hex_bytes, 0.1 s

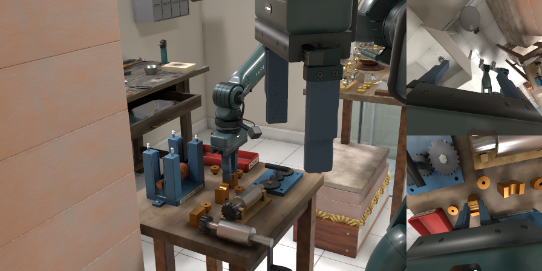R 46 524 1124, 0 100 0, -54 0 -84, 20. L 75 147 399, 0 100 0, -12 0 99, 110. Base. Camera 561, -2 35 94, 100 4 0

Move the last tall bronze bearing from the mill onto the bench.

80080080080080080082B800800800800800800000800800800
